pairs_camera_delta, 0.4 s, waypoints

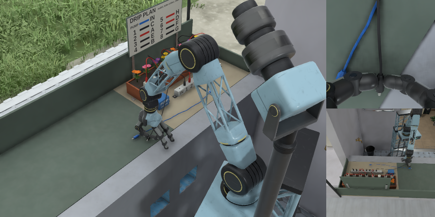R -70 150 1885, -4 81 58, 92 26 -30, 7, tips 0 -16 157, 30 114 165, 0 14 158, -30 106 170. Camera 2276, 0 -76 -65

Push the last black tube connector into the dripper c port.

position x=+3 y=-97 z=-42 rotation rx=+10.5 ry=-7.3 rz=+0.6 grip=-7 thumb thumb_x=+0 thumb_y=+15 thumb_z=-9 index index_x=+0 index_y=-12 index_z=+8 middle middle_x=+0 middle_y=-25 middle_z=-15 ring ring_x=+0 ring_y=-10 ring_z=+5
